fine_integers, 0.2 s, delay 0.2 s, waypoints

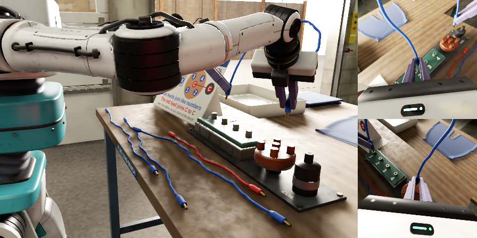R 679 -216 197, 50 47 -73, 68 -73 0, 14. L 631 41 193, 59 -36 -72, -51 -86 1, 14. Base. Camera 190 -866 380, 28 92 -28, 96 -30 0
67912,-21589,19691,-25029,-9870,-10002,1363,63148,4099,19309,26439,-7276,10560,1363,0,0,0

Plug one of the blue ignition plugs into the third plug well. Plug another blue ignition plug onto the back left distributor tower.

67689,-19099,15284,-23785,-8949,-12305,0,64030,-324,14790,25147,-6613,13065,0,-11,-3,-2
